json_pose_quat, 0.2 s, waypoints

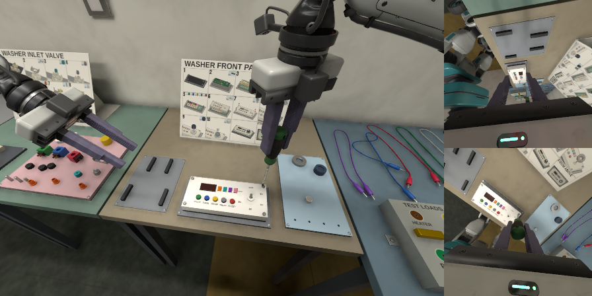R 418 -96 200, 0 0 -100, 42 -91 0, 32. L 424 245 149, -7 -70 -71, 100 -10 0, 46. Base. Camera 152 3 449, 71 3 -70, 4 -100 0
{"right": {"position": [0.418, -0.096, 0.200], "rotation": [0.000, -0.977, -0.213, 0.001], "gripper": 0.032}, "left": {"position": [0.424, 0.245, 0.149], "rotation": [0.257, 0.684, 0.621, -0.284], "gripper": 0.046}, "base": [0.000, 0.000, 0.000]}

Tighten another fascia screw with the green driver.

{"right": {"position": [0.420, -0.099, 0.200], "rotation": [0.000, -0.970, -0.242, 0.001], "gripper": 0.000}, "left": {"position": [0.424, 0.246, 0.149]}}
